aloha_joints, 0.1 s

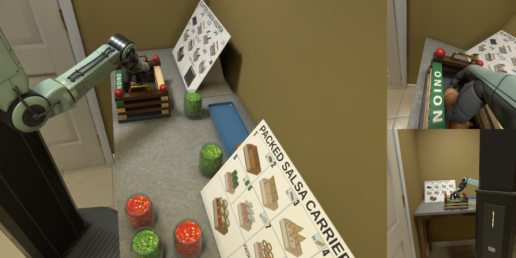R joints -80 -3 103 15 -69 -16, 86 458 63, -11 -7 -99, -12 99 -6, 45, tips 19 24 148, 31 88 150, 8 87 150, -14 52 68. Torso joints 828. Base. Camera 674 -304 711, -28 68 -68, 91 40 2
[-1.393, -0.048, 1.792, 0.267, -1.211, -0.279, 0.39, 0.019, 0.024, 0.148, 0.031, 0.088, 0.150, 0.008, 0.087, 0.150, -0.014, 0.052, 0.068, 0.828, 0.000, 0.000, 0.000]

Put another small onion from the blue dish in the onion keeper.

[-1.394, -0.053, 1.766, 0.269, -1.177, -0.287, 0.26, 0.021, 0.037, 0.146, 0.030, 0.080, 0.149, 0.008, 0.080, 0.148, -0.014, 0.052, 0.068, 0.828, 0.000, 0.000, 0.000]
